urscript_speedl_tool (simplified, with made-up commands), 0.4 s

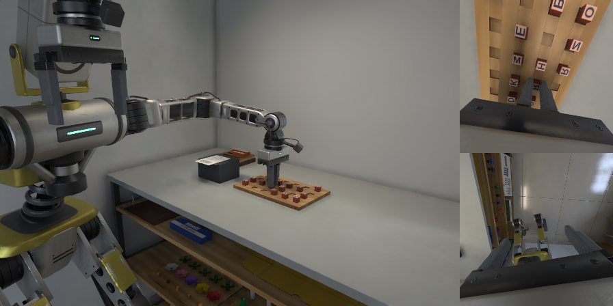R -215 60 490, 0 100 0, -45 0 -89, 110. L 145 365 1007, 0 100 0, -71 0 -71, 15. Base. Camera 396, 0 25 97, 100 0 0

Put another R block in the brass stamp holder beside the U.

right: speedl(in_tool([0.000, 0.000, 0.000, 0.00, 0.00, 0.00]), a=5)
right: rq_move(0)
left: speedl(in_tool([-0.014, -0.007, -0.078, 0.00, 0.00, -0.11]), a=5)
left: rq_move(255)
set_base([0.000, 0.000, 0.000])
